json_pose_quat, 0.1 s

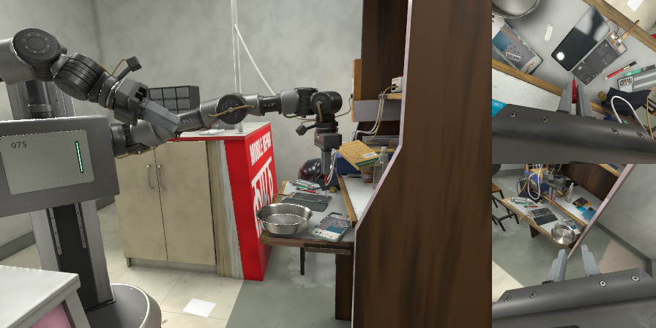R 515 267 298, 34 79 -51, 87 -6 49, 28. L 534 739 113, 0 0 -100, -86 51 0, 9. Camera 1148 75 337, -84 50 -21, 52 85 -5
{"right": {"position": [0.515, 0.267, 0.298], "rotation": [0.135, -0.554, -0.671, -0.474], "gripper": 0.028}, "left": {"position": [0.534, 0.739, 0.113], "rotation": [0.001, -0.496, 0.869, 0.000], "gripper": 0.009}}

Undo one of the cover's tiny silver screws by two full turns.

{"left": {"rotation": [0.001, -0.334, 0.943, 0.000], "gripper": 0.000}}
